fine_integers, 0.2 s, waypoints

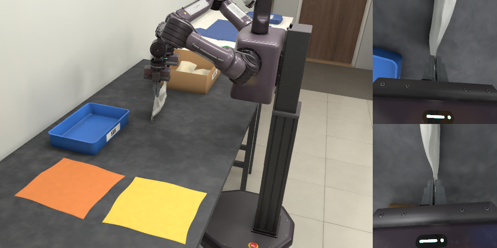R 484 -71 129, 1 1 -100, 98 20 2, 2. L 452 136 129, 2 1 -100, -98 -21 -2, 2. Base. Camera -145 1721 845, 24 -86 -45, -95 -30 6
48395,-7128,12886,19798,24297,218,240,45175,13616,12906,-24289,19657,-181,236,0,0,0

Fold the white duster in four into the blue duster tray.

50860,-5740,13414,17975,25542,617,0,45198,14166,13383,-25342,17903,-287,0,9,-23,1
